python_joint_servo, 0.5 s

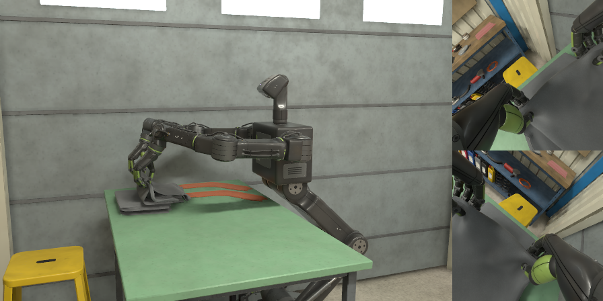R joints 88 38 -75 75 78 -78 30, 603 -202 930, -21 7 -97, 97 16 -20, 6, tips 17 42 122, 20 63 125, 3 61 125, -13 57 122, -28 58 109. L joints 94 10 -84 65 74 -77 51, 602 -14 928, -20 -7 -98, -97 12 19, 3, tips 17 -43 121, 21 -62 125, 4 -60 125, -13 -57 122, -28 -57 109. Torso joints 320. Base. Camera 806 1692 1329, -30 -94 -16, -95 30 0
right.servo_j([1.542, 0.664, -1.305, 1.317, 1.353, -1.369, 0.520])
right.gripper.move(0.006)
right.move_thumb(0.017, 0.042, 0.122)
right.move_index(0.020, 0.063, 0.125)
right.move_middle(0.003, 0.061, 0.125)
right.move_ring(-0.013, 0.057, 0.122)
right.move_little(-0.028, 0.058, 0.109)
left.servo_j([1.640, 0.177, -1.474, 1.136, 1.296, -1.335, 0.895])
left.gripper.move(0.003)
left.move_thumb(0.017, -0.043, 0.121)
left.move_index(0.021, -0.062, 0.125)
left.move_middle(0.004, -0.060, 0.125)
left.move_ring(-0.013, -0.057, 0.122)
left.move_little(-0.028, -0.057, 0.109)
torso.move(0.320)
base.move(0.000, 0.000, 0.000)

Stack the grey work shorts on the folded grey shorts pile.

right.servo_j([1.510, 0.573, -1.318, 1.123, 1.340, -1.286, 0.417])
right.gripper.move(0.000)
right.move_thumb(0.020, 0.069, 0.107)
right.move_index(0.020, 0.043, 0.117)
right.move_middle(0.004, 0.052, 0.121)
right.move_ring(-0.012, 0.057, 0.122)
left.servo_j([1.593, 0.096, -1.483, 0.926, 1.270, -1.255, 0.773])
left.gripper.move(0.000)
left.move_thumb(0.020, -0.069, 0.108)
left.move_index(0.020, -0.042, 0.117)
left.move_middle(0.004, -0.051, 0.121)
left.move_ring(-0.013, -0.056, 0.121)
torso.move(0.323)
